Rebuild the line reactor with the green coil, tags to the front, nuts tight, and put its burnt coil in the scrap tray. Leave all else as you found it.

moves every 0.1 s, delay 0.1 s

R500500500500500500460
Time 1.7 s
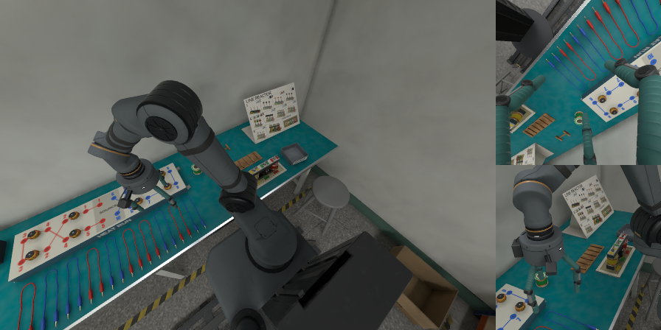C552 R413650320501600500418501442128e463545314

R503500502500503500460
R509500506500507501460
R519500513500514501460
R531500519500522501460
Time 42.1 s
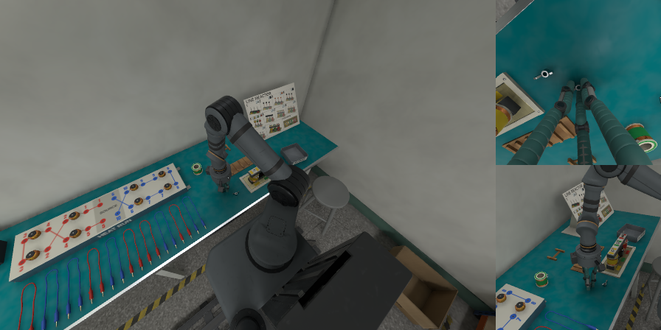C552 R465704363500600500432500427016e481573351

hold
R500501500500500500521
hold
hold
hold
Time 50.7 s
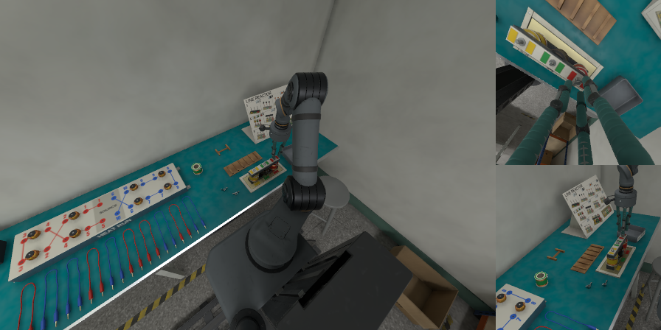C552 R536672400499600499459500591026e538558357

R506500499500500500473
R512500499
R515501499
R513502499
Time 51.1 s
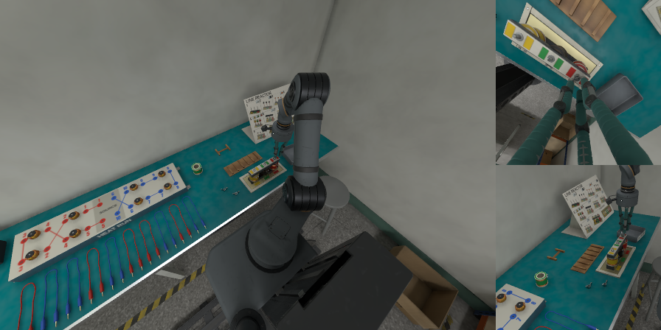C552 R539672400499600499459500591014e540558357

R508506501
R502509504
R496508512500501499500
R492506519
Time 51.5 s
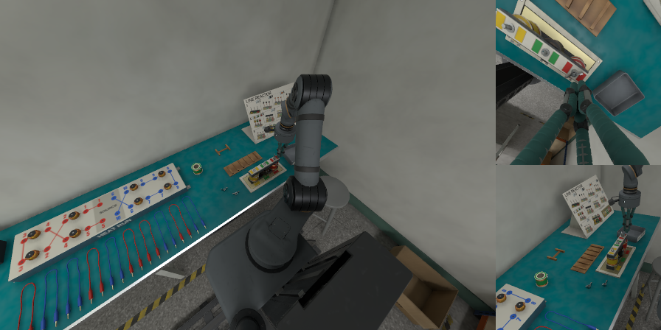C552 R541675401499600499459500591002e542560358

R485503515
R479501506501501500500
R475499497
R476499490
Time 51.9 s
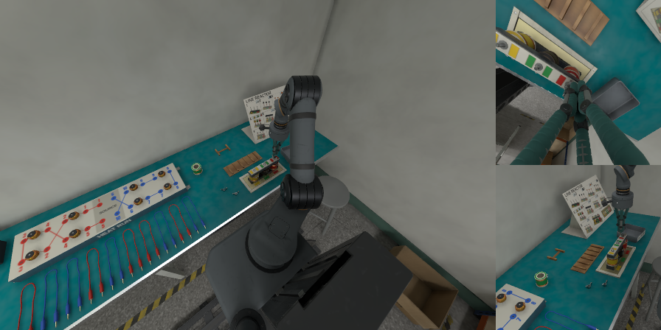C552 R535676406500600500461500592002e537563362

R483499482500501501500
R494499477
R506500477499501501500
R514500480
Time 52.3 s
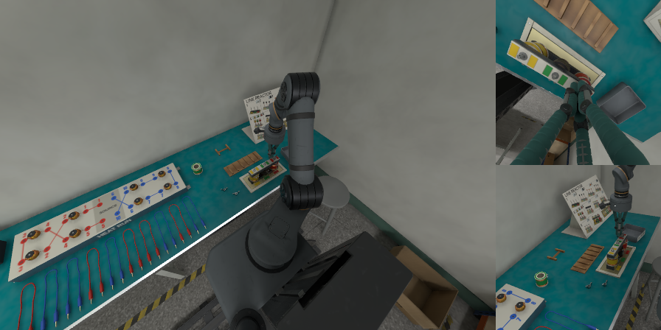C552 R530676399500600501461499592002e534559358

R522500486499501500500
R525500494
R522500506500501500500
R517500517
